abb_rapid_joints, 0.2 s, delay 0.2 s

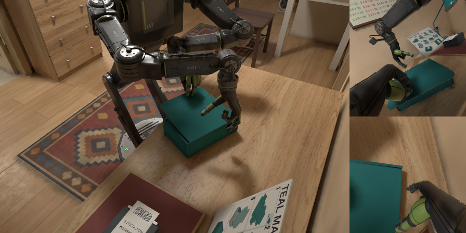R joints 81 17 -83 71 71 -87 3, 558 -92 126, -25 -50 -83, 60 59 -54, 96, tips 15 -9 124, 24 103 125, 6 102 125, -10 40 66, -21 39 60. L joints 66 13 -113 131 -10 -105 113, 362 -48 113, 42 -25 -87, -89 8 -45, 0, tips 16 -43 123, 24 -51 125, 6 -50 125, -10 -41 61, -21 -40 55. Torso joints 402. Base. Camera 997 -627 752, -59 46 -67, 64 77 -3
T_ROB_R: MoveAbsJ [80.8,16.6,-83.1,70.8,70.7,-87.1,3.2], vmax, fine, tool0;
T_ROB_R: g_MoveTo 96.0;
T_ROB_R: Set_thumb [14.9,-8.9,124.0];
T_ROB_R: Set_index [23.7,102.6,125.1];
T_ROB_R: Set_middle [6.5,102.4,125.2];
T_ROB_R: Set_ring [-10.0,40.0,66.1];
T_ROB_R: Set_little [-21.2,39.1,59.7];
T_ROB_L: MoveAbsJ [66.2,13.1,-112.7,131.3,-9.7,-104.9,113.1], vmax, fine, tool0;
T_ROB_L: g_MoveTo 0.0;
T_ROB_L: Set_thumb [15.5,-42.8,123.4];
T_ROB_L: Set_index [24.2,-50.9,125.2];
T_ROB_L: Set_middle [5.5,-50.2,124.9];
T_ROB_L: Set_ring [-10.1,-41.2,60.5];
T_ROB_L: Set_little [-21.4,-40.0,54.9];
Set_torso [401.6];
Set_base [0.0,0.0,0.0];

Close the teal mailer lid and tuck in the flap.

T_ROB_R: MoveAbsJ [77.9,17.3,-84.1,72.9,68.6,-85.2,5.2], vmax, fine, tool0;
T_ROB_R: Set_thumb [14.9,-8.4,124.4];
T_ROB_R: Set_index [23.6,102.5,125.2];
T_ROB_R: Set_middle [6.4,102.6,125.2];
T_ROB_R: Set_ring [-10.1,40.6,65.2];
T_ROB_R: Set_little [-21.0,39.2,59.7];
T_ROB_L: MoveAbsJ [66.3,13.1,-112.7,131.3,-9.6,-104.9,113.1], vmax, fine, tool0;
T_ROB_L: Set_thumb [15.4,-45.0,123.2];
T_ROB_L: Set_index [23.5,-47.8,124.3];
T_ROB_L: Set_middle [6.4,-48.2,124.6];
T_ROB_L: Set_ring [-10.2,-41.4,60.6];
T_ROB_L: Set_little [-21.1,-40.0,54.9];
